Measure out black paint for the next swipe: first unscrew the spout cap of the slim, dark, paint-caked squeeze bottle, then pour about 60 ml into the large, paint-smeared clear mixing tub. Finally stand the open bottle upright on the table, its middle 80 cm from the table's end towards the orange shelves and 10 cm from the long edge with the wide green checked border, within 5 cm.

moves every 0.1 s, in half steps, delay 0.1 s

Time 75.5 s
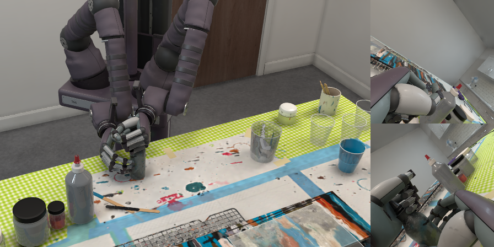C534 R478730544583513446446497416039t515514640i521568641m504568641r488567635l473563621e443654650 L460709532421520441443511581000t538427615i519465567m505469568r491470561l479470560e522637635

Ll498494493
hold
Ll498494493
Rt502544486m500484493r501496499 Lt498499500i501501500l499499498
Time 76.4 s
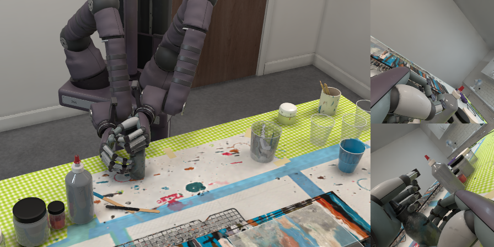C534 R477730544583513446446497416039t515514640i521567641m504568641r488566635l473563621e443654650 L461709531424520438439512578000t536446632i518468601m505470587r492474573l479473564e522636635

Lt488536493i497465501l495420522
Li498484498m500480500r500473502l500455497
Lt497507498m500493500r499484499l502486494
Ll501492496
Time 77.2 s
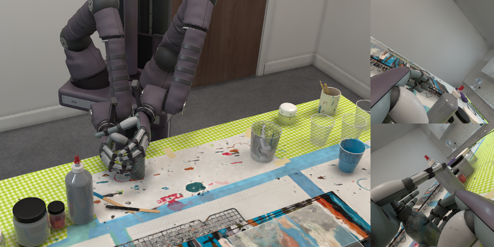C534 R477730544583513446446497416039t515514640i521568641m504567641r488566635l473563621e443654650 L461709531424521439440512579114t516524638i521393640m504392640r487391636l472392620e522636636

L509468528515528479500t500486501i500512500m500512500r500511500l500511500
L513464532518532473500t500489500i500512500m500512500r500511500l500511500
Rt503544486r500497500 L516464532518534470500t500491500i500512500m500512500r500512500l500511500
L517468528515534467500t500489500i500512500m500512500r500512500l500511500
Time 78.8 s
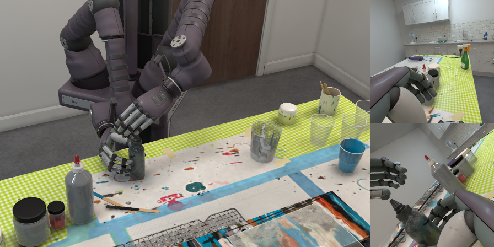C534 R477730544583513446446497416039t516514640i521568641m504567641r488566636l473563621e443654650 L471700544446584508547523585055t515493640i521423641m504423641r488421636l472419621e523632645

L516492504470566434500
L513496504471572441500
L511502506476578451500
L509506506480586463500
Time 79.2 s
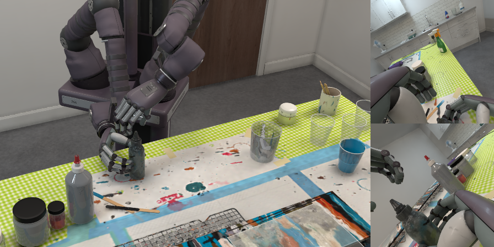C534 R477730544583513446446497416039t516514640i521568641m504567641r488566636l473563621e443654650 L476699544482598505581512558056t515493640i521422641m504423641r488421636l472419621e519633642

L504512504487592479500
L501516504493596490500
L500518503499598496500
L500518503499600499500
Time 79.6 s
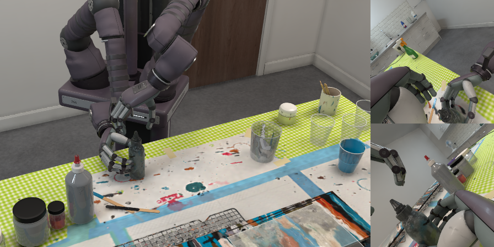C534 R477730544583513446446497416039t516514640i521568641m504567641r488566636l473563621e443654650 L478701544500600500599500512056t515493640i521422641m504423641r488421636l472419621e516637633

Rt502544486i498471488m500484492r500496500 L501518501500600500500
L500526503500594500500t500494500i500505500m500505500r500505500l500504500
L500538503501584499500
L500546503501568499500i500505500m500505500r500505500l500505500
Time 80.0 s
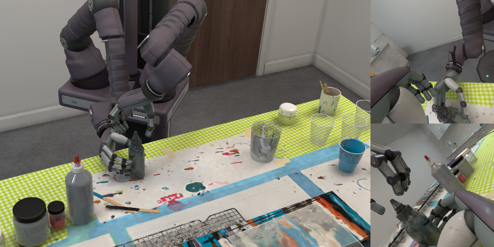C534 R477730544583513446446497416039t516514640i520568641m504567641r488566636l473563621e442654650 L478705544500600499591500458053t515492640i521424641m504424641r488423636l472421621e512645619

L499544501501552499500t500499500r500503500
L500532503500536500500
L497518503t500504500
Lt500494499i500505499m500503499
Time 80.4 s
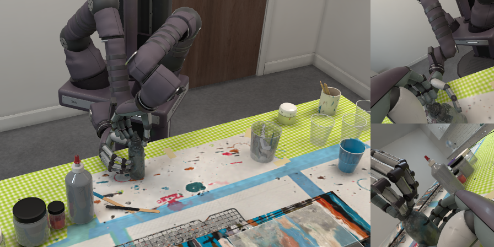C534 R477730544583513446446496416039t516514640i520568641m504567641r488566636l473563621e443654650 L478712544500600500572500430044t515488640i521428641m504429641r488428636l472425621e509652612

Lt500498500i500501500m499500500
Lt500491499i500504499m500502499
Lt500502500i500498500m500499500
Lt500497500i500504500m500504500r500505500l500505500
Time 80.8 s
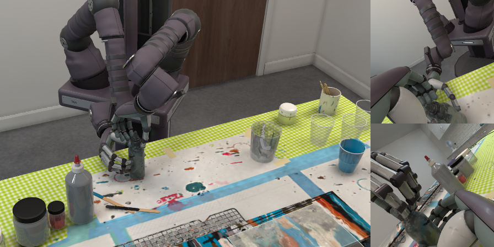C534 R477730544583513446446496416039t516514640i520568641m504567641r488566636l473563621e443654650 L478713544500600500569500428039t515484639i521431640m504430640r488428636l472425621e509652611

Lt500497501r500506500
L500498503t500496500m500504500r500506500l500505500
Lt500496500i500504500m500505500r500506500l500506500
Lt500496500i500504500r500506500l500506500
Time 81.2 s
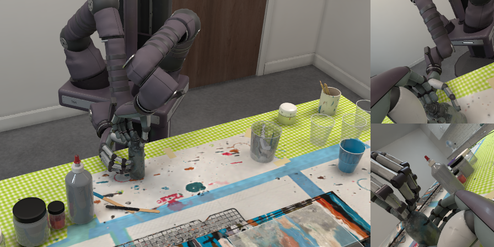C534 R477730544583513446446496416039t516514640i520568641m504567641r488566636l473563621e443654650 L478713544500600500569500428031t515481640i521435640m504434640r488434636l472430621e509652611

Rt501544486r500496499 Lt500496500i500504500m500505500r500506500l500506500
Lt500501500i500499500m500501500r500506500l500506500
Lt500494498i500503499m500501499r500502500l500503500
Lt501486497i500506498m500503499
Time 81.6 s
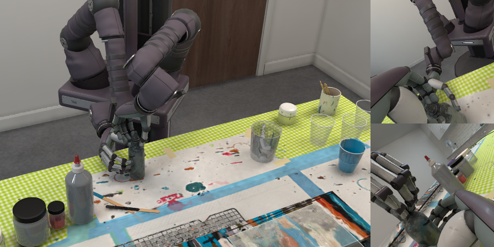C534 R477730544583513446446496416039t515514640i520567641m504567641r487566636l473563621e443654650 L478713544500600500569500428026t515479640i521438641m504438641r488442636l472439621e509652611

Lt501485497i500507498m500503499
L497498503500498500500t501488497m500504498
R499508504 L497498503500484500500t501487497i499508498m500506498r500501500l500501500
L497498503500466500500
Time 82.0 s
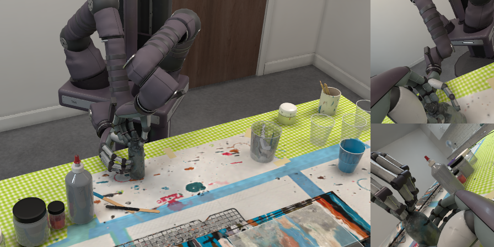C534 R477730544583513446446496416039t516513640i520567641m504567641r487566636l473563621e442654650 L479713544500600500569500428023t516476639i521438640m504437640r488442636l472440621e509652611

L499498504500440500500
L497498503500420500500
L497498503500406500500
L499498501500400500500
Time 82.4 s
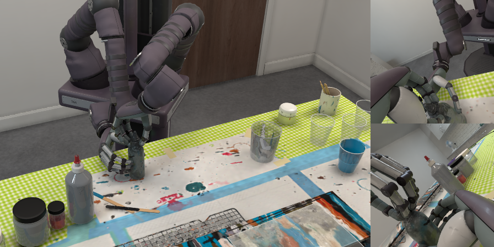C534 R477730544583513446446496416039t516514640i520568641m504567641r487566636l473563621e442654650 L478713544500600500586500448023t516476639i521439640m503438640r488443636l472441621e512648616

L499498501499396501500
Rt500544486 L499498501499396501500t500486497i500508497m501506498
L499496501499396501500t500484496i500509497
L499498501499398501500t501482496i499510497m501507498
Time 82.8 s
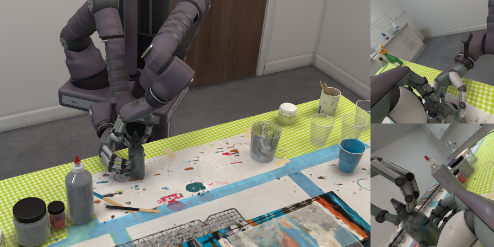C534 R477730544583513446446496416039t516514640i520568641m504567641r487566636l473563621e442654649 L478713544501600500600499502023t515476639i521439640m504438640r488443636l472441621e516639629

L499496501499398501500
L499498501497398500500m500508497
L499498501497404500500
L497498500497412500500
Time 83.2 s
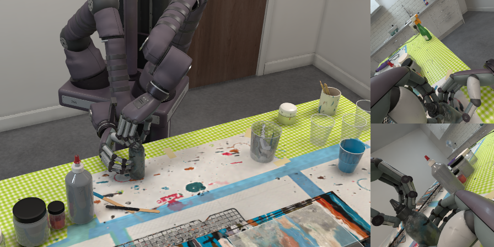C534 R477730544583513446446496416039t515514640i520567641m504567641r487566636l473563621e442654649 L478713544500600501583499556023t515476639i521439640m504437641r488443636l472441621e518632642

L497498500497420500500
L497498500499424501500e486486534
L497498500499426501500
L496496499499424501500
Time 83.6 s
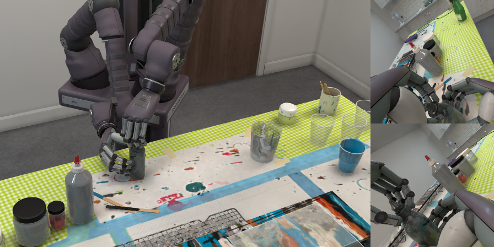C534 R477730544583513446446496416039t515513640i520567641m504567641r487566636l473563621e443654650 L478713544500600500549499587023t515476639i521439640m504438640r488443636l472441621e517629650

L497496500499422499500e473490513
L499496499499418499500
L499496499499412499500
L499498499497404500500
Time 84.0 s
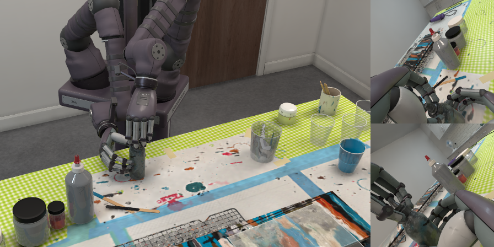C534 R477730544583513446446496416039t515513640i520567641m504567641r487566636l473563621e443654650 L478712544500600501515499599023t515476639i521439640m504438640r488443636l472441621e513627652

L500496500497400500500
L500496500499396499500
L500496500499396499500
L500496500499396499500
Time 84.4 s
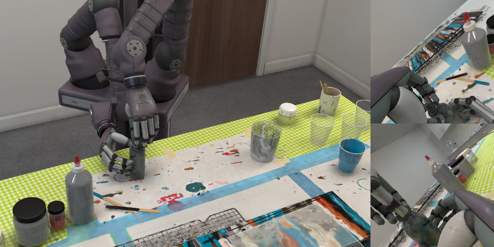C534 R477730544583513446446496416039t514513640i520567641m504567640r487566636l473563621e443654650 L478712543499600500457500590023t515476640i521439640m504438640r488443636l472441621e504627650

L499496501500398500500
L500496503500398500500
L500496503501398499500
L500498503501398499500
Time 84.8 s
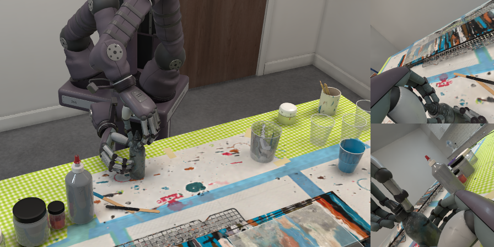C534 R477730544583513446446496416039t514513640i520567641m504567640r487566636l473563621e443654650 L478712543499600499415500552023t515477640i521440640m504438640r488443636l472441621e488630643

L500498503501398499500
L499496504500398500500
L499496504500398500500
L499498504501398501500
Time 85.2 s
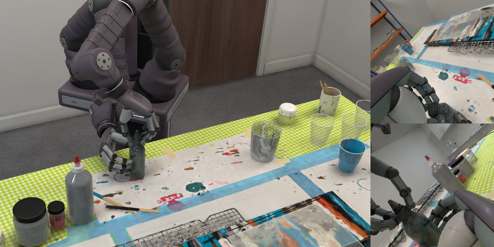C534 R477730544583513446446496416039t514513640i520567641m504567640r487566636l473563621e443654650 L478712543500600499400500505023t515477640i521440640m504438640r488443636l472441621e474638634

L500498503503410500500
L500498503503426500500
L499498504503454500500
L499498504501476501500t501484496i499509497m500506498
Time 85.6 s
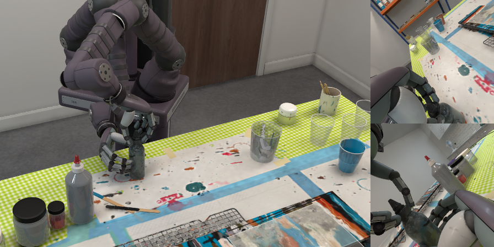C534 R477730544583513446446496416039t514513640i520567641m504567640r487566636l473563621e443653650 L478712543500600499412500452023t515476640i521440640m504438640r488443636l472441621e468648622

Lt501488497i500507497m500505498
hold
Lt501485496m501506498
Lt501487497i499506498m501505498
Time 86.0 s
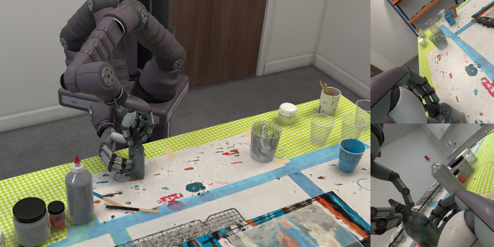C534 R477730544583513446446496416039t514513640i520567641m504567640r487566636l473563621e443653650 L478712543500600500420500440023t516477640i521440640m504438640r488443636l472441621e468651620

Lt500493499i499503499m500503499
L500498503499504499500t500499500i500501500m499500500
L500498503499508499500t500502500i500498500m499498500r500498500l500498500
L499498504500514500500t500503500i500496500m500496500r500495500l500495500
L497498503500524500500t500509500i500491500m500491500r500488500l500487500
L499498501500542500500t499515499i500486500m500489500r500487500l501487500
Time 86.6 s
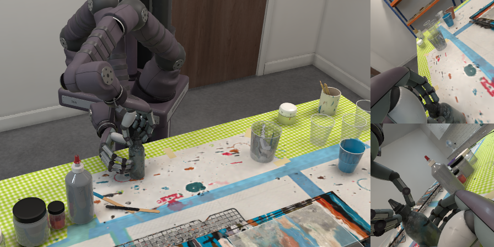C534 R477730544583513446446496416039t514513640i520567641m504567640r487566636l473563621e443653650 L478712543500600500418500442028t516480640i521437640m503436640r488441636l472438621e468650621

L499498501500568500500t500510499i500490500r500487500l500489500
L499496501500596500500t500504500l500493500
L497496503500618500500m501499500
L497498503499630499500
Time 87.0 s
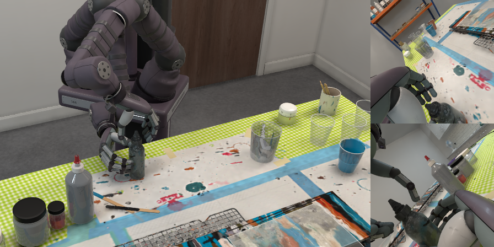C534 R477730544583513446446497416039t514513640i520567641m504567640r487566636l473563621e443653650 L478712543500600500404500471052t515492639i521424640m503425640r488425636l473423621e470643627

L497498503499636499500
L496500504497638500500
L496500504499638501500
L494500506499638501500
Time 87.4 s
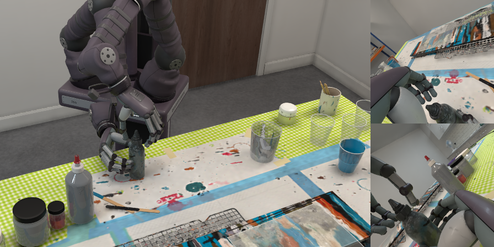C534 R477730544583513446446496416039t514513640i520567641m504567640r487566636l473563621e443654650 L478712543500600500409500542052t515492640i521424640m504425640r488424636l473422621e483631642

L496500504500636500500
L496498504499634501500
Rt502545486i500472487m501485494r500497500 L499498504497624500500
L500496503497610500500
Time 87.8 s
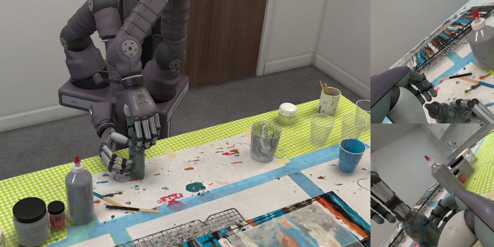C534 R477730544583513446446496416039t514513640i520567641m504567640r487566636l473563621e443654650 L478712543500600501463499593052t515492640i521424640m504425640r488424636l473422621e504627650

L500496503497594500500e561508507
L501494501499584501500
L503494503499578501500e537512488
L503496503499576501500
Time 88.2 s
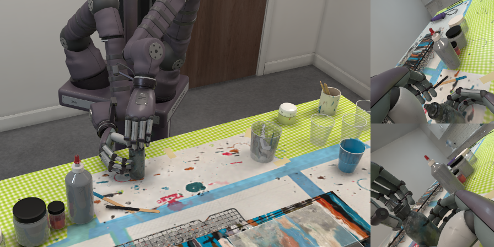C534 R477730544583514446446497416039t515513640i522567640m505567640r487566636l473563621e442654650 L478712544501600501519499598052t515492640i521424640m504425640r488424636l473422621e515628652

L500496503499576501500e522516472
L499498501500578500500
L497496503500586500500
L497496503499592501500
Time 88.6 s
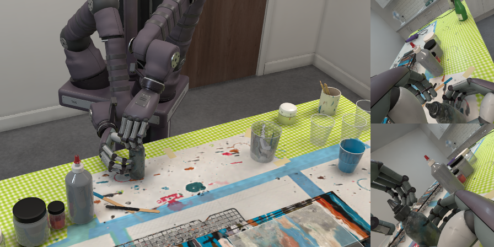C534 R477730544583514446446497416039t515513640i522567640m505567640r487566636l473563621e442654650 L478712544501600500557499582052t515492640i521424640m504425640r488424636l473422621e518630648

L497496503500602503500t500494500i500504500m500505500r500505500l500504500e511534429
L499498501501614501500
L500498503501626501500i500504500l500504499
L501500501501634501500t500499500i499500500m499500500
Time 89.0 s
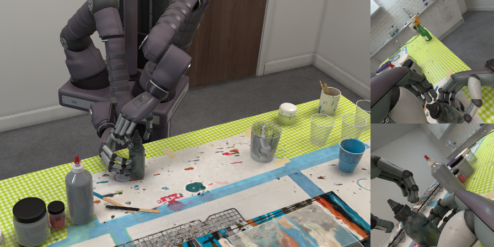C534 R477730544583514446446497416039t515513640i522567640m505567640r487566636l473563621e442654650 L478712544501600499591499542044t515487640i521427640m504429640r488428636l473425621e520634639

L503500503501630501500t500502499i500501500m499500500l500501500
L503500503503614500500t500498499i500503500m500502500
L503500503501588499500t499499500i500501500r500503500l500502500
L503500503501554499500t499497500i500504500m500505500r500506500l500505500
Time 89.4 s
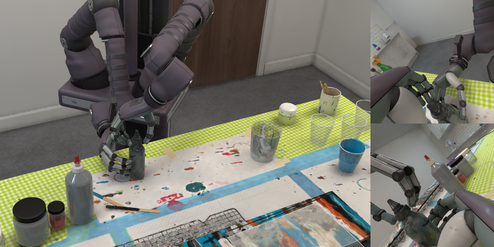C534 R477730544583514446446497416039t515513640i522567640m505567640r487566636l473563621e442653650 L478712544500600499596500473042t516487639i521430640m504430640r488429636l473427621e518644622

Lt500496500i500504500m500505500l500505500
L500500503t500496500m500505500r500506500l500505500
Rt503545486i498473488r501496500 Lt500496500i500504500m500505500r500506500l500505500
Lt500496500i500504500m500505500r500506500l500505500
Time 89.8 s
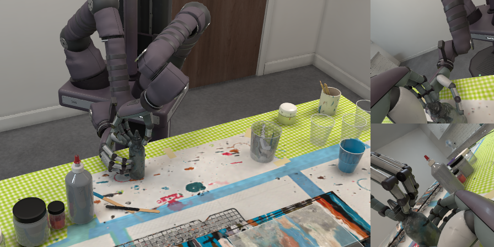C534 R477730544583514446446497416039t515513640i522567640m505567640r487566636l473563621e442653650 L479712544500600499587500451032t515482639i521434640m504436640r488435636l473432621e516649617

Lt500496500i500504500m500505500r500506500l500505500
Lt500496500i500504500m501500500r500506500l500505500
Lt500499500i500501500m500501500r500502499
Lt501491499i500503499m500503499
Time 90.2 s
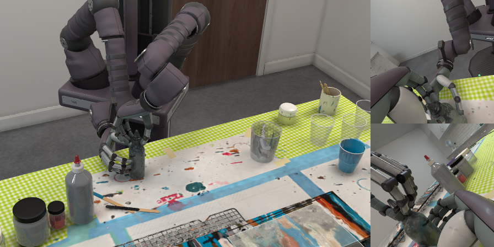C534 R477730544583514446446497416039t516513640i522567640m505567640r488566636l473563621e442654650 L478712544500600500587500451026t515480640i521438640m504440641r488444636l473439621e516649617

Lt501486497i499506498m500505498r500499500
hold
L499498504500494500500t501487497i499508498m500507498r500502500l500502500
L499498504500478500500
L499498504500456500500
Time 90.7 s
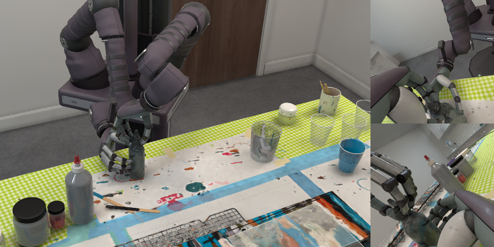C534 R477730544583514446446497416039t516513640i522567640m505567640r488566636l473563621e442654650 L478712544500600500588500452023t515477639i521438641m504440641r488445636l473442621e516649617

L499498501500430500500t501487497
L497498503500412500500
L497498503500402500500t501484496i500508497
L497498503500398500500t501482496i500509497
